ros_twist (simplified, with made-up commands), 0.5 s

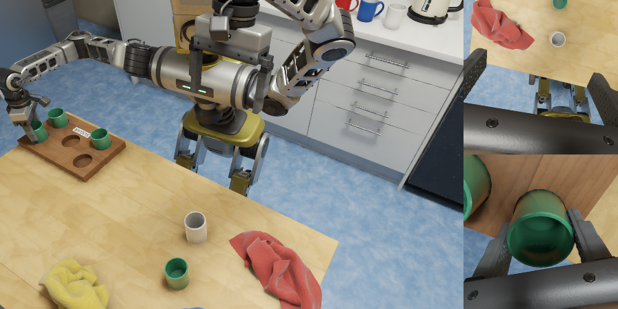R 274 -541 862, 0 0 -100, 85 53 0, 57. L 383 219 1322, 21 -2 -98, -9 -100 0, 110. Base. Camera 832 422 1691, -64 -27 -72, -40 92 1

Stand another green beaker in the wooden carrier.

right_twist: {linear: {x: 0.000, y: 0.000, z: -0.020}, angular: {x: 0.00, y: 0.00, z: 0.00}}
right_gripper: {position: 0.053}
left_twist: {linear: {x: 0.000, y: 0.000, z: 0.000}, angular: {x: 0.00, y: 0.00, z: 0.00}}
left_gripper: {position: 0.110}
cmd_vel: {linear: {x: 0.000, y: 0.000}, angular: {z: 0.000}}
